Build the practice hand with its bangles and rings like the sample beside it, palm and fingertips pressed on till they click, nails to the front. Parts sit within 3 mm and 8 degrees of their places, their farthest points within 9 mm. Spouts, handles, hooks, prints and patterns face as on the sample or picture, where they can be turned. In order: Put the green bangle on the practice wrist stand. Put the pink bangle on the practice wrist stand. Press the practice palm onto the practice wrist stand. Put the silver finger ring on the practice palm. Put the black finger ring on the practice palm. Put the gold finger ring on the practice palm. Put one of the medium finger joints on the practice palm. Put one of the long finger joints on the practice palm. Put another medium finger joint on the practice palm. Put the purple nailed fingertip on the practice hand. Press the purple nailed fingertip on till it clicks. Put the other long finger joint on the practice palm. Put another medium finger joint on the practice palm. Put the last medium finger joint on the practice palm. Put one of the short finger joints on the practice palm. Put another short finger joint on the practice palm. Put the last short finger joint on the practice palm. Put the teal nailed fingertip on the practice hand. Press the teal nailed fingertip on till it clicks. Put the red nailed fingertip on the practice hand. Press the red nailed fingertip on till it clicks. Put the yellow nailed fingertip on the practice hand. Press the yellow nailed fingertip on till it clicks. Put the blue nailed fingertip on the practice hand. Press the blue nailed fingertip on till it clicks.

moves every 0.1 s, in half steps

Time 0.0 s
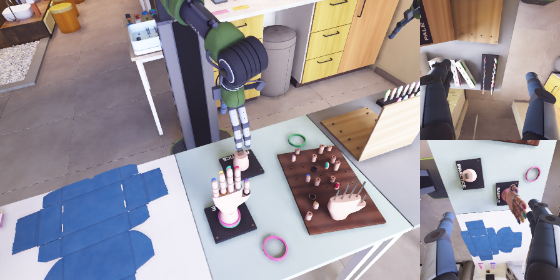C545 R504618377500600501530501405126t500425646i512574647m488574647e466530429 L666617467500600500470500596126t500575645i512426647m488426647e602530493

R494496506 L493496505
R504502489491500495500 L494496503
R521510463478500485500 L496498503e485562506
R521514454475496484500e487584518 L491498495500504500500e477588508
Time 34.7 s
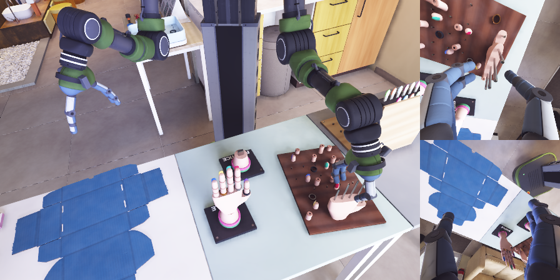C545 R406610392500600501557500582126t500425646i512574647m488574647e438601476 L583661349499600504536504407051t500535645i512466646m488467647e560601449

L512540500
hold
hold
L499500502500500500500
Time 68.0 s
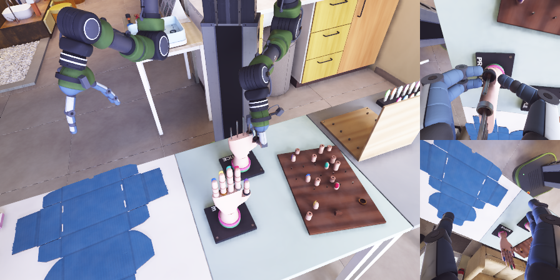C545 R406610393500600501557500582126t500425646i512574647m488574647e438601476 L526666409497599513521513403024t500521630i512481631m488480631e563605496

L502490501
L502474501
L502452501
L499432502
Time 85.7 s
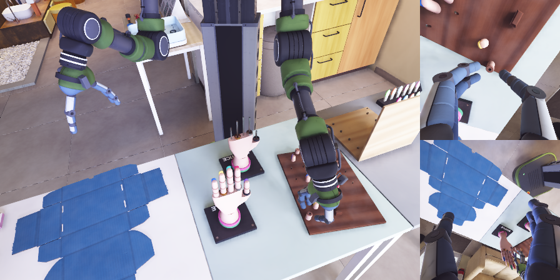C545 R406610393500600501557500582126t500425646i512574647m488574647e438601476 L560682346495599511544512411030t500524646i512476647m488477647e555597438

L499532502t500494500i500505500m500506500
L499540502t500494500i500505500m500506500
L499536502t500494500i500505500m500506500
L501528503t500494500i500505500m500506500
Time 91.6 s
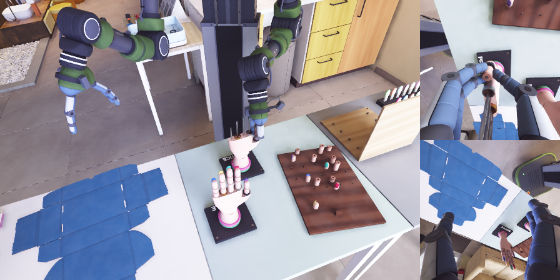C545 R406610393500600501557500582126t500425646i512574647m488574647e438601476 L526658408501599511511511401006t500511645i512487646m488489647e564605496

Lt500493497
hold
Lm500505498
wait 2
L503504504t500496499i500503499m500503499
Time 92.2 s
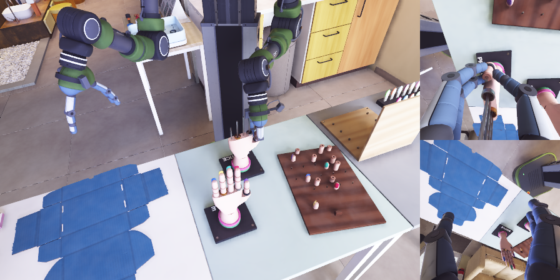C545 R406610393500600501557500582126t500425646i512574647m488574647e438601476 L526660408501599511511511401006t500511645i512487646m488489647e564604496

L503506504t500499500i500501500m500501500
Lt500502500i500498500m500498500
L501500503t500503500i500497500m500497500
L501482503t500503500i500496500m500496500
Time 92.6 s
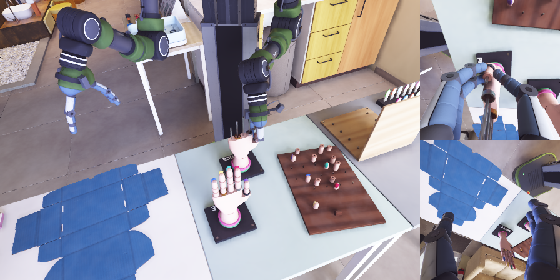C545 R406610393500600501557500582126t500425646i512574647m488574647e438601476 L526660408501599511511511401009t500513646i512486647m488488647e564604496

L502460501t500508500i500492500m500491500
L506446501t500511500i500490500m500488500
L515444502500498500500i500493500
L541462505500494500500i500496500
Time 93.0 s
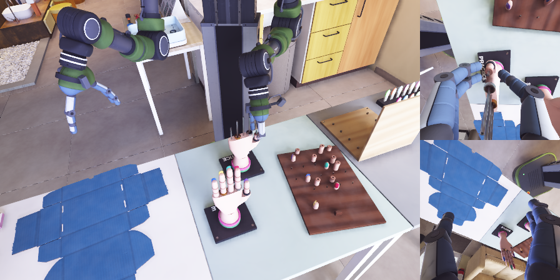C545 R406610393500600501557500582126t500425646i512574647m488574647e438601476 L527653408501599511511511401030t500524646i512477647m488477647e564604496

L570484507500488500500m500498500
L603510510503480499500
L622528511502472501500
L634540511502468501500
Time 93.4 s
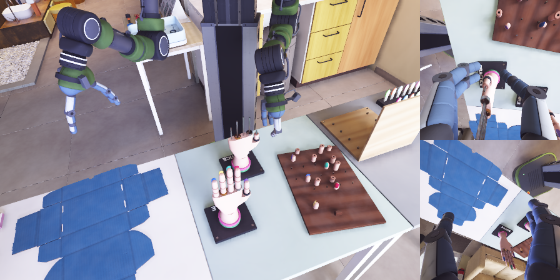C545 R406610393500600501557500582126t500425646i512574647m488574647e438601476 L540653409499599512520512403034t500526646i512475647m488475647e562603502

L636548512500466500500
L636554512500464500500
L636558512500462500500
L636564512500462500500
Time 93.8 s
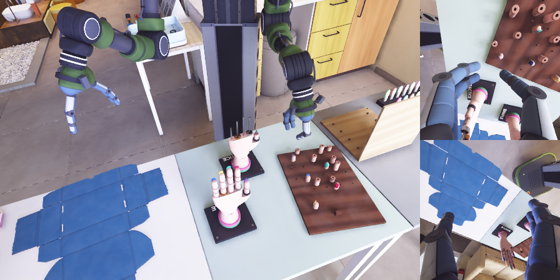C545 R406610393500600501557500582126t500425646i512574647m488574647e438601476 L562661411496599512539513409034t500526646i512475647m488475647e553602507

L631568512498462499500
L625570511498462499500
L613572511498466499500
L587564508498474499500
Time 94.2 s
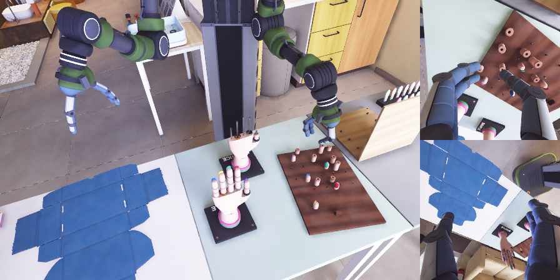C545 R406610393500600501557500582126t500425646i512574647m488574647e438601476 L582673413492599511557513419034t500526646i512475647m488475647e546603501

L559554506
L532536504499492497500
hold
hold
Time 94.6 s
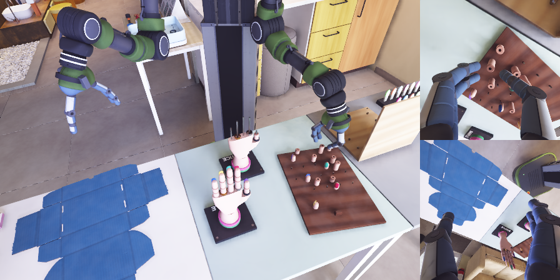C545 R406610393500600501557500582126t500425646i512574647m488574647e438601476 L590680413492599510562513423034t500526646i512475647m488475647e546604497

hold
hold
L502510501t500495500i500504500m500505500
L499520502t500494500i500505500
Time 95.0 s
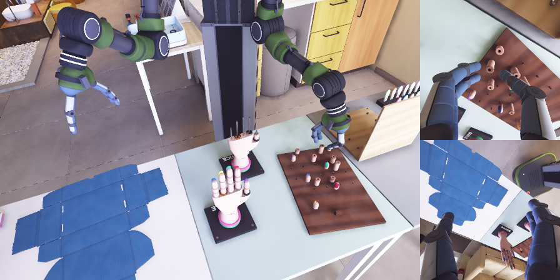C545 R406610393500600501557500582126t500425646i512574647m488574647e438601476 L590681413493599510563512423030t500523646i512477647m488477647e546604497

L499534502t500494500i500505500m500505500
L499542502t500494500i500505500m500505500
L501540503t500494500i500505500m500505500
L501530503t500494500i500505500m500505500
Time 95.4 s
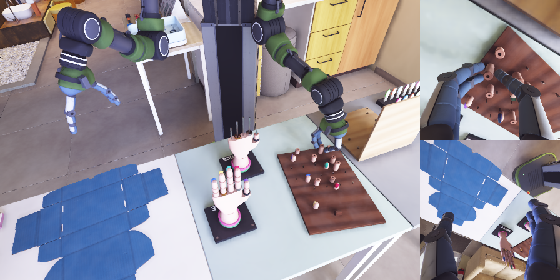C545 R406610393500600501557500582126t500425646i512574647m488574647e438601476 L590687413492599510563512423016t500516646i512483647m488483647e546605496

L502518501t500494500i500505500m500505500
Lt500494500i500505500m500505500
Lt500494500i500505500m500506500
Lt500498499i500501499m500502499
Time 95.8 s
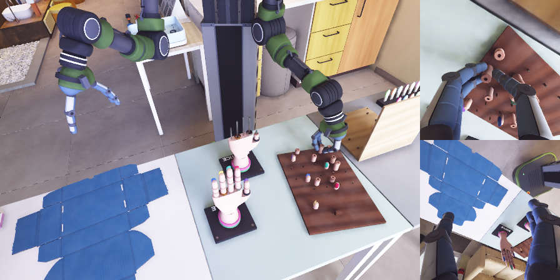C545 R406610393500600501557500582126t500425646i512574647m488574647e438601476 L590688413493599510563512423008t500511647i512487647m488486648e547605495

Lt500494497i500504498m500505498
L499498502t500490495i500507497m500508496
L499484502t500489495i500508497m500509496
L496464503i500508497m500510496
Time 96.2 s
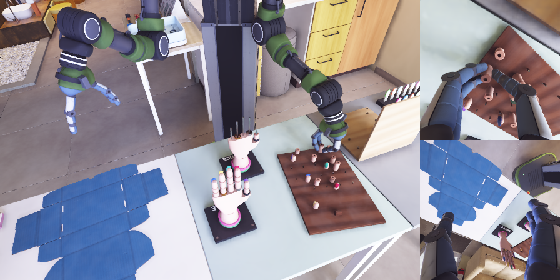C545 R406610393500600501557500582126t500425646i512574647m488574647e438601476 L590688413493599510563512423006t500510645i512487646m488487647e547605496

L481442501500504500500i500508497
L461426501502508501500m500509497
L434412499503512499500
L413404499503518499500
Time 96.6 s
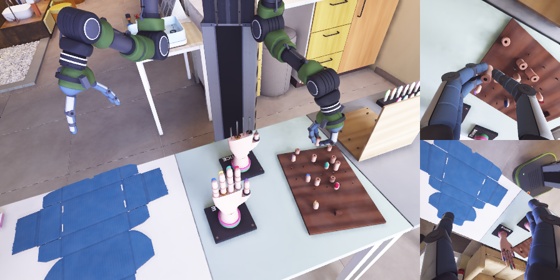C545 R406610393500600501557500582126t500425646i512574647m488574647e438601476 L583676413494599511559512420006t500510645i512487646m488487647e546604500

L398402498504520497500
L392402496503520499500
L389404497503518499500
L386406498503518499500
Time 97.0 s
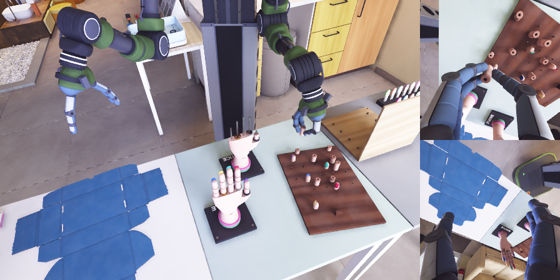C545 R406610393500600501557500582126t500425646i512574647m488574647e438601476 L566660412496599513550513415006t500510645i512487646m488487647e552602506

L385408497503516499500
L385408497500516500500
L383410496499514502500
L380412497498512503500
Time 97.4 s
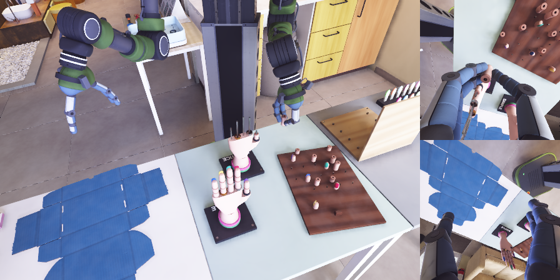C545 R406610393500600501557500582126t500425646i512574647m488574647e438601476 L549647411498599513544512411006t500510645i512487646m488487647e560603503

L377414497498510503500
L377418497498510503500
L382426498499508506500
L389436497499506506500
